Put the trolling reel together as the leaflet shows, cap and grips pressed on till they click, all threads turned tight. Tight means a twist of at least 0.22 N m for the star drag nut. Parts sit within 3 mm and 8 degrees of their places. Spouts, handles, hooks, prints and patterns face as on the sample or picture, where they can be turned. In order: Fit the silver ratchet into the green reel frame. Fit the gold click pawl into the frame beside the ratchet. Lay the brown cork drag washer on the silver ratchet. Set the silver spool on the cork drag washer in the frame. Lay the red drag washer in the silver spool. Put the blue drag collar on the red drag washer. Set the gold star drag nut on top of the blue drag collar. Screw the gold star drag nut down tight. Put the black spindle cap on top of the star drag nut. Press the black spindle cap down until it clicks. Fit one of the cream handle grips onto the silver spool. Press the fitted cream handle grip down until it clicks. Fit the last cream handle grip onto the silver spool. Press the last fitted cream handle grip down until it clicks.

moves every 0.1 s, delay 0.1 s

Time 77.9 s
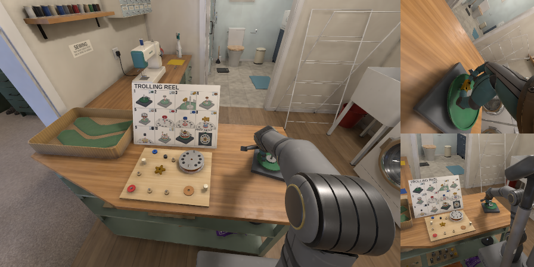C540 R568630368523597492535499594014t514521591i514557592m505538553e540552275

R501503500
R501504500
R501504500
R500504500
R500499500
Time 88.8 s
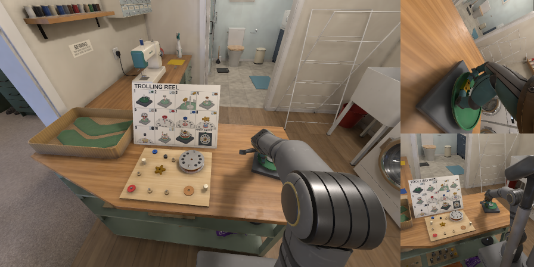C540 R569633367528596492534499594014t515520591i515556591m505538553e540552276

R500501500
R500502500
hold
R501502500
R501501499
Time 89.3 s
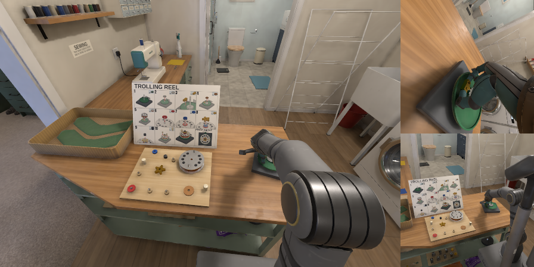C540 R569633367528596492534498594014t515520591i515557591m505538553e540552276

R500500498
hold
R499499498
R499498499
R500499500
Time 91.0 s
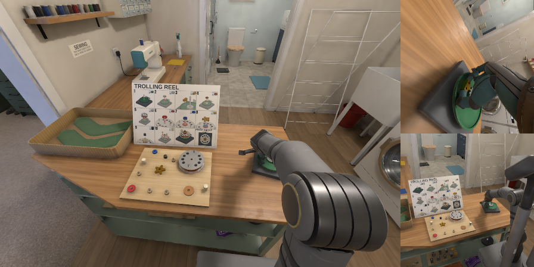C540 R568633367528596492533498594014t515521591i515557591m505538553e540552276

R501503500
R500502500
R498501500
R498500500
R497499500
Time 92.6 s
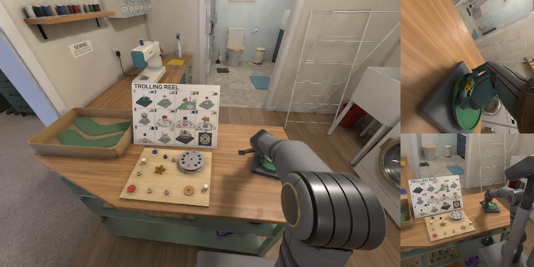C540 R568633367528596492533498594014t514521591i515557591m505538553e540552276

R501501501
R501502501
R500502501
R499501502
R500500502
R501500501
Rt503507498i501492496
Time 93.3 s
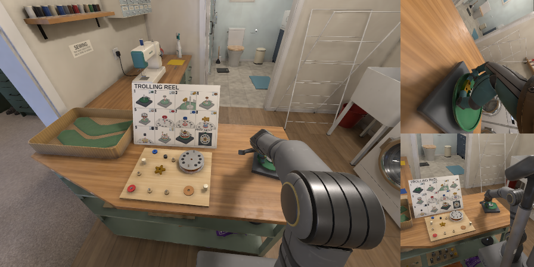C540 R568633365528596492533498594014t514520591i515556591m505538553e540552274

R501501501
R501502501
R500502501
R500500502
hold
R501501501
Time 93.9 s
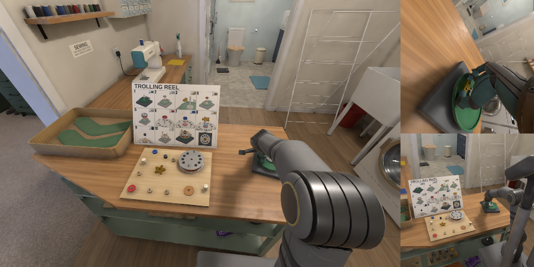C540 R569632365528596492533498594014t515520591i515556591m505538553e540552274

hold
hold
hold
R500501501
R500500502
R500500503t500507498i501492497
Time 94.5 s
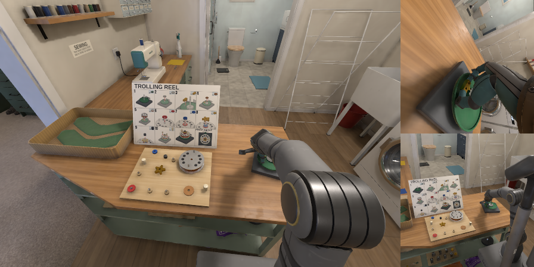C540 R568633368528596492533498594014t516520591i515556591m505538553e540552276

R500499503
R501498501
R501499499
R501500499
R501502500
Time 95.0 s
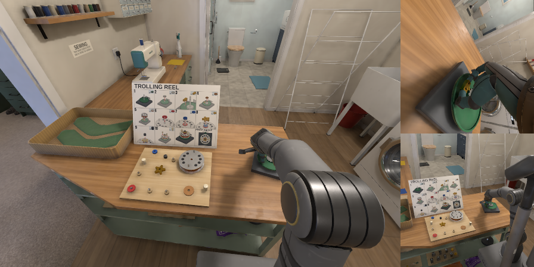C540 R568632368528596492533498594014t515520591i514556591m505538553e540552276

R501502500
R501502500
R501502501
R501501502
R502500501
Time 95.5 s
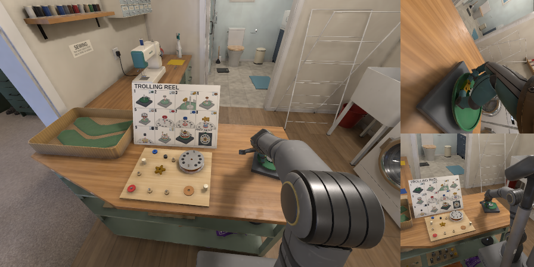C540 R568633368528596492533498594014t515520591i514556591m505538553e540552277

hold
R503499499
R502498499
R502499499
R501501499
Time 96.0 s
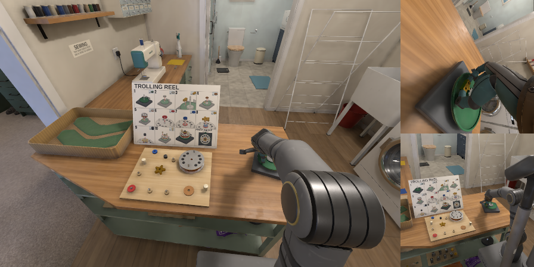C540 R569632368528596492533498594014t516520591i514556591m505538553e540552276

R501502500
R500502500
R500503501
hold
R501503501
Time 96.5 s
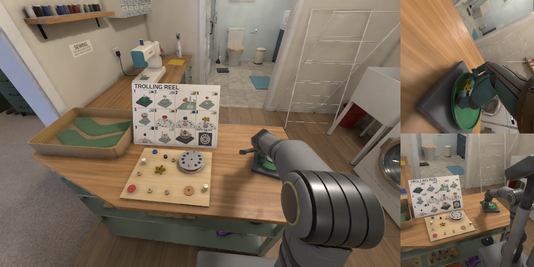C540 R569633368528596492533498594014t515520591i514556591m505538553e540552276

R501502500
R501501499
hold
R500500500
hold
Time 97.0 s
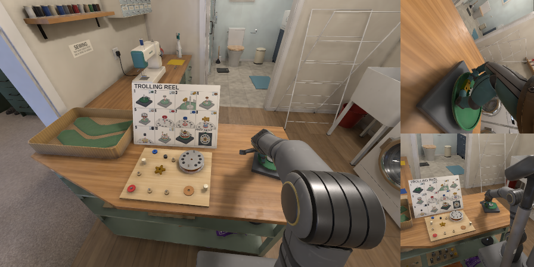C540 R569633368528596492533498594014t515521591i514557591m505538553e540552276

hold
Rt500504499i501495498
Rt500501500i500499500
Rt500499500i500501500
R501500500t500498500i500502500
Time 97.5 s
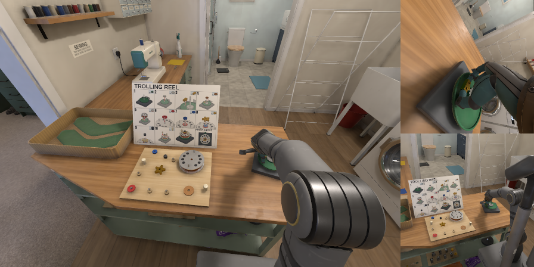C540 R569633368528596492533498594014t515521591i514557591m505538553e540552276

Rt500497500i500502500
Rt500497500i500502500
Rt499495500i499505500m500499503
Ri499504500m500499506
R500498501t499498500m500499506
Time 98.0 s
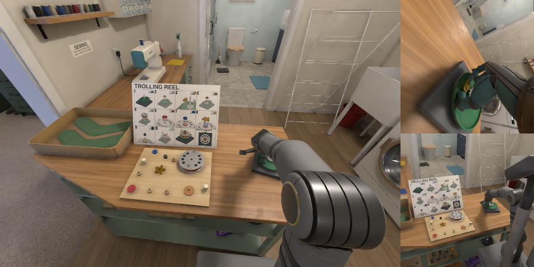C540 R569633368528596492533498594019t515517591i514561592m505537553e540552276

R500489500m500500505
R500479500t500501500m500500504
R501468500
R501462500t500501500m500500502
R500459501
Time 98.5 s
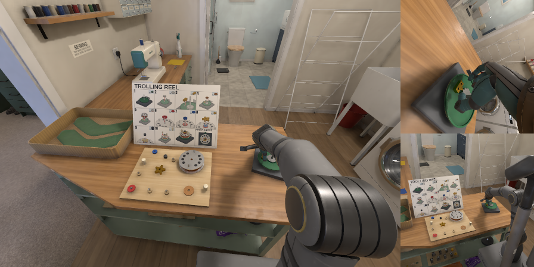C540 R569626367528596492533498594022t514515591i513563592m505536561e540552273

R498460499t499497500i500503500
R488469494501502502500t498494500i499506499
R475480488502503505500
R461496482503504508500t500497500i500503500
R453507478503505510500i500501500
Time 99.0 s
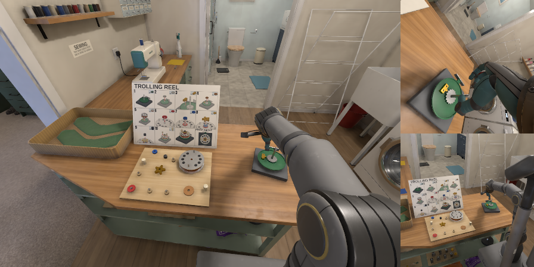C540 R564610365525597493535498594029t512511591i513568591m505536562e541550266

R448514475504505511500
R447516475504505512500
R447517474504505512500
R447517475504506512500
R447516475505506511500
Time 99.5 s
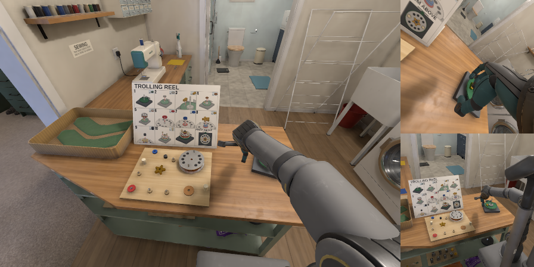C540 R540616355508600498542498591030t513510591i513569591m505536562e542549256

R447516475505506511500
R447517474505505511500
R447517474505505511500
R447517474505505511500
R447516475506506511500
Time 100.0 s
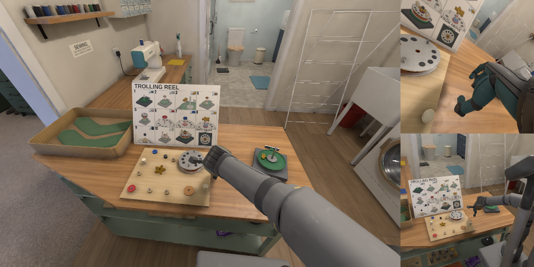C540 R514624343491599507551498586030t513510591i513569591m505536562e542549250

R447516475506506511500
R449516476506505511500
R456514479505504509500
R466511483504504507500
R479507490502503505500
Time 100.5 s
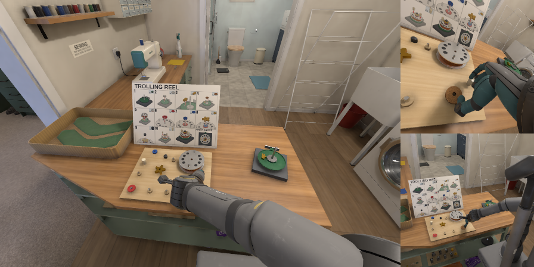C540 R490631331476595518558499582030t513510591i513569591m505536562e538549253

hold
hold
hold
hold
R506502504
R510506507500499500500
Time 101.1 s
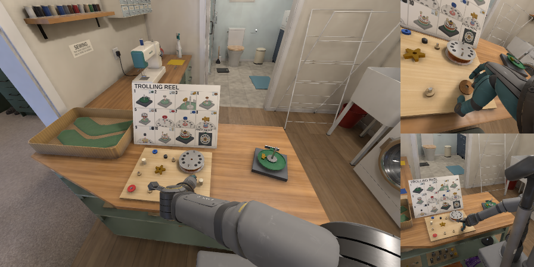C540 R484633329473594520560500580030t513510591i513569591m505536562e537549256

R511509509
R510512508
R507512505
R504512502
R501508501
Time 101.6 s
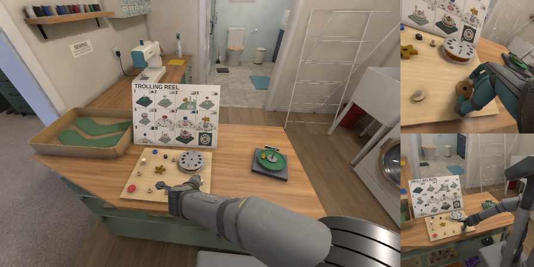C540 R488637332473594520559500581030t513510591i513569591m505536562e536549257

hold
Rt500502500i500497500
Rt500505500i500495500
hold
Rt500505500i500495500
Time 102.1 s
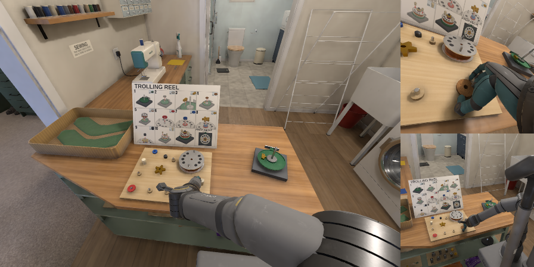C540 R489639330472594520559500581029t513511591i513568591m505536562e536549256

Rt500504500i500495500
Ri500495500
Rt500501500i500500501
R501501500i500498500
Rt499502500i500497499m500500498
Rm500500497
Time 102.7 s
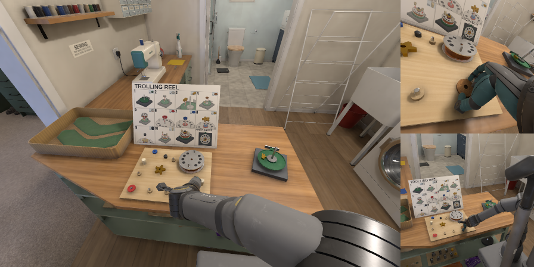C540 R489639330473594520559500581022t514514591i514561592m505536562e536549256

Rt500504499i501495499
Rm500500497
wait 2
R501494501t499505499i500494498m500500498
R501486501
R502473501i501493498m500500497
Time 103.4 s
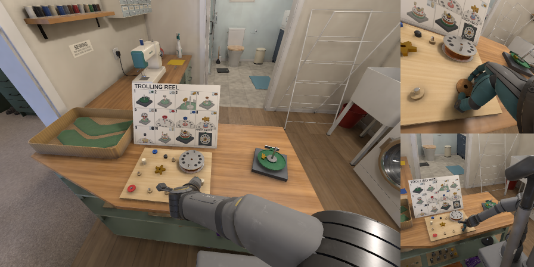C540 R489639329473594520559500581021t514515591i514561591m505536558e536549256

R505465502t500503499i501495499
R519463508500502500500i501496499m500501499
R535468514500505500500
R549476519500507500500m500500501
R556483521500507500500i500496499
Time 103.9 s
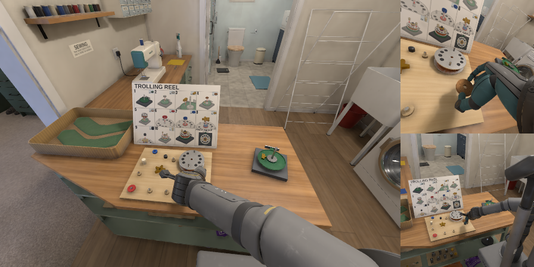C540 R495624332473594521561500579021t514516591i514561592m505537555e541549246

R558487522500507500500e510502490
R559489522500507500500
R559489523500508500500i501495499
R559489523500508500500t500504499i501494498
R559489523500508500500m500501499
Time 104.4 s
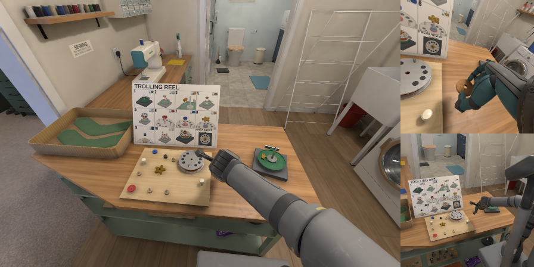C540 R521618344475594524570500572020t514516591i514561592m505537555e544551244

R559488523501507500500t500505499i501493498m500501498
R559488523501507499500t500504499i501494498
R559488522501508499500t500505498i501493497
R559490522500508499500t500506498m500500499
R558492522500508500500i501492497
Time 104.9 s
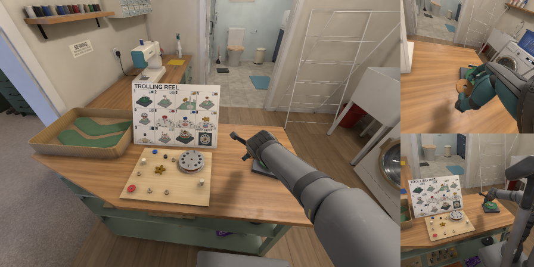C540 R548612355478594527578500563021t514516591i514561592m505538554e544550248

R553497521500507500500
R547502518500506500500
R538505515501505499500
R529506511501504499500i501493498
R517504507t500503499i501495499
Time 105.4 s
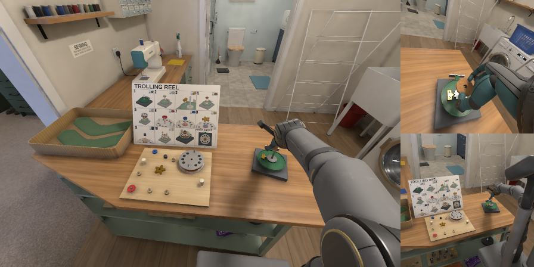C540 R572611364481594528584501554021t514516591i514561592m505538553e543549260

R508502503t500502499i501496499m500500501
Rm500500502
hold
Rm500499502
hold
hold
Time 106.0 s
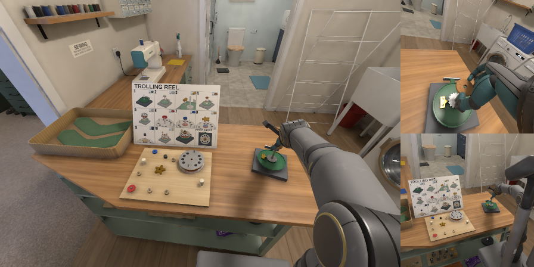C540 R576612365482594530585500553020t514516591i514561592m505537556e543550262

hold
R499500500
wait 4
R501502500
R502504499
R503505499
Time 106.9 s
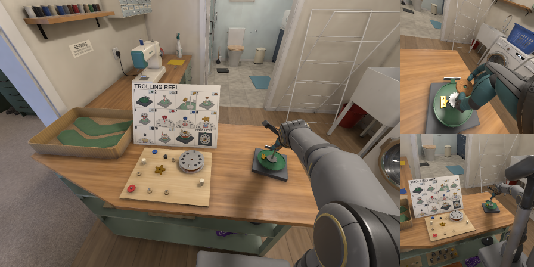C540 R576613365482594530585500553020t514516591i514561592m505537556e543550262

R502505499
R501504500
R500504500
R501505500
R501506500
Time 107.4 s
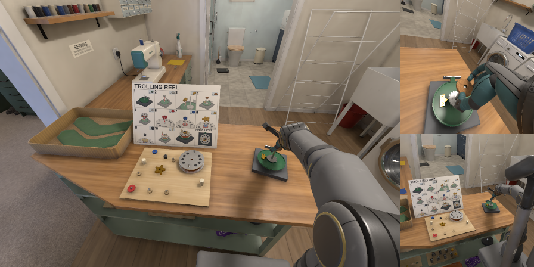C540 R576615365482594530585500553020t514516591i514561592m505537556e543550263

R501506500
R501507501
R501507501
R501507501
R501507500t499503499i500495498
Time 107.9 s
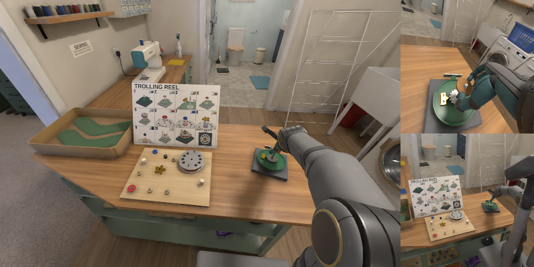C540 R576618365482594530585499553020t514516591i514561592m505537556e543550264

R501507500m500501499
R501507501
R501507501t499502499i500496498
R501507500m500500501
R501498500t499503499i501495498
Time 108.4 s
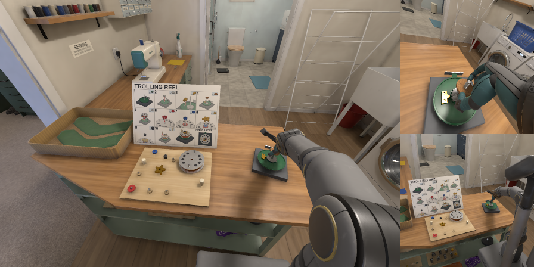C540 R576621365482594530585499553021t514516591i514561592m505538555e543550265

Rm500499500
Rm500500499
hold
hold
hold
R501501500t499502499i500496499
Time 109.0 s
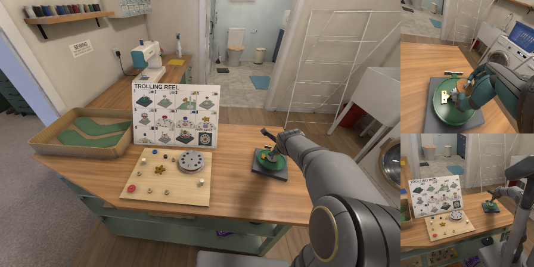C540 R576620365482594530585500553021t514516591i514561591m505537555e543550265

R501503500m500500501
R501505500
R501507501t500503499
R501507501t500504499i501495499
R501507500i501494498m500500499
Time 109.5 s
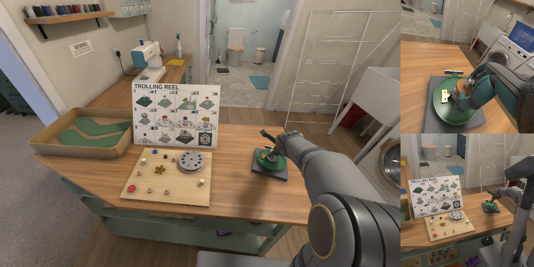C540 R576622365482594530585499553021t514516591i514561592m505537556e543550265

R501507500t499505498m500500498
R501507501
R501506501t499502499i500496499
R501506501t499503499
R501506500i501495498m500500501
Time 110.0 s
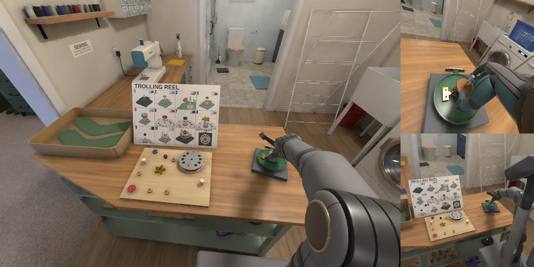C540 R576625365482594530585499553021t514516591i514561592m505537554e543550267

R501507500t499505498i501494498m500501500
R501507501m500500499
R501507501t499506498i501493497
R501506501m500500499
R501506500500500501500
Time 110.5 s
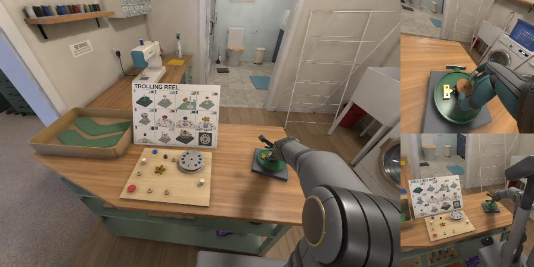C540 R576628365482594530585500553021t514516591i514561592m505538553e543550268

R501507500
R501507501
R501505501
hold
R501503500
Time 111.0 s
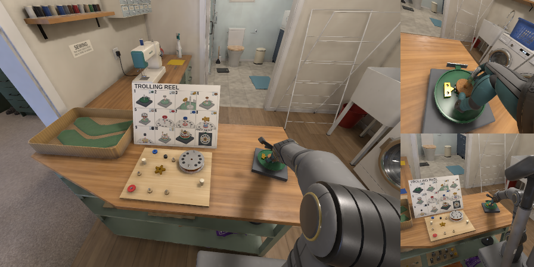C540 R577630363482594530585500553021t514515591i514560591m505538553e544550267

hold
hold
Rt500504499i501496500
R500501501t500501500i500499500
Rt500499500i500501500
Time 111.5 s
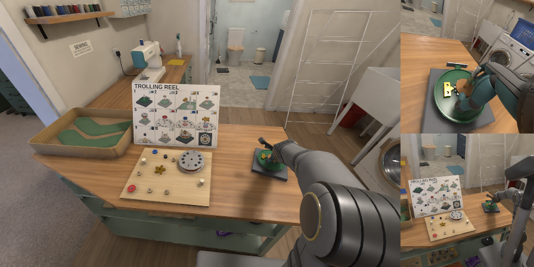C540 R577630363482594530585500553021t514515591i514561591m505538553e543550267

Rt500498500i500502500
Rt499497499i499503500
Rt499497500i499503500
Rt498495500i499505500m500499503
Rt498496500m500499506
R501498500t500499499i500503500m500498506
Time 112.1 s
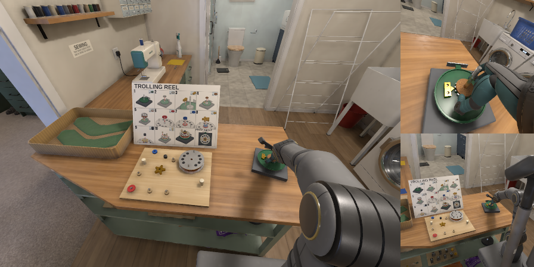C540 R576631365481594530585500553027t513511591i513565591m505538553e543551270

R500490500m500500505
R500479500m500500504
R500469500
R501462500m500500502
R500459501
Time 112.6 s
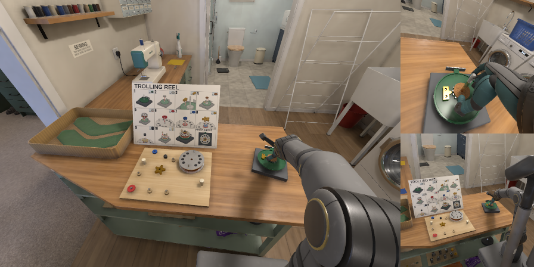C540 R576626365482594530585500553029t513511591i513567591m505536561e543550266

R496461501499499500500t500502500i500497501
R482472504495495502500t500505500i500495501
R466485507491490504500
R452499510488486506500t500504500i500497500
R445507511487484506500t500499500
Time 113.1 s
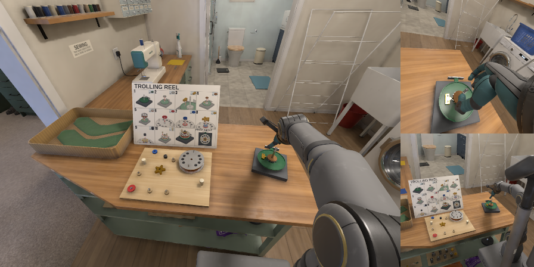C540 R571609364478595523582505557023t513514591i513563592m505536562e544549261

R442511511486484506500t500501500i500497499m500500499
R441512511485483505500t501502500i500499500m500501500
R440512511484482505500t500501500i500498500m500501500
R440512511484482504500t501501500i500501500m500500501
R440513511485482503500
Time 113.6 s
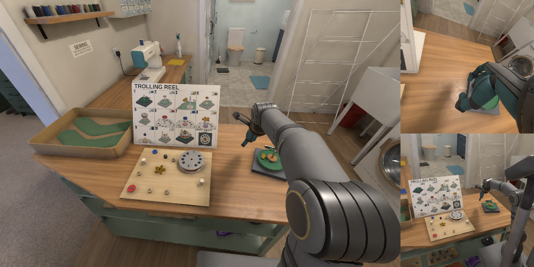C540 R546613369468595497566524572020t513516591i514561591m505537562e539552274

R440513511485482503500
R439513511485481502500
R440512511485481501500
R440512511485481501500
R443512511486482500500
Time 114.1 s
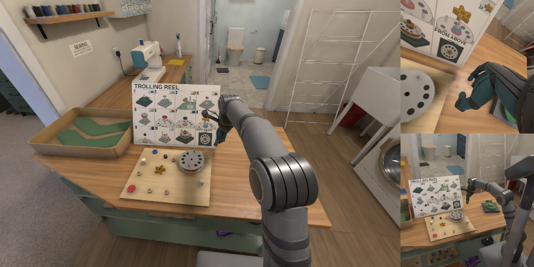C540 R515620374472588461539547579020t514517591i514562591m505537563e532561293

R451511509488484500500
R461508507490487500500
R477504504
R490501502498497500500
hold
